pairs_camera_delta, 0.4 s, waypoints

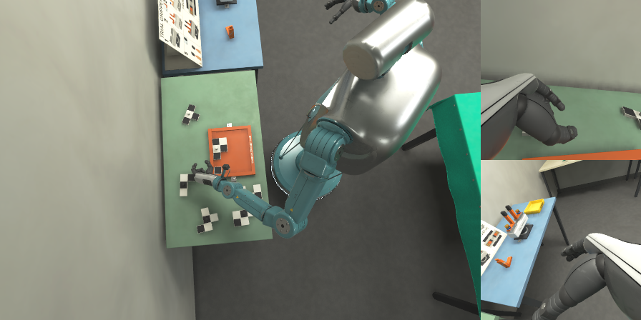R 382 -628 1318, -77 34 54, 1 -84 55, 96, tips 15 -12 123, 21 106 124, 4 106 125. L -174 18 1367, -20 -62 76, 96 -27 4, 20, tips 15 -22 124, 15 -72 126, 6 -43 73. Base. Camera 1399, -1 -22 -98

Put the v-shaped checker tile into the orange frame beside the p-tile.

R: position x=+0 y=+0 z=+0 | L: position x=-33 y=+43 z=-9 rotation rx=-0.3 ry=-5.8 rz=-24.5 grip=+1 thumb thumb_x=+0 thumb_y=+0 thumb_z=+0 index index_x=+0 index_y=+0 index_z=+0 middle middle_x=+0 middle_y=+0 middle_z=+0 | base forward=+0 left=+0 turn_left=+0.0
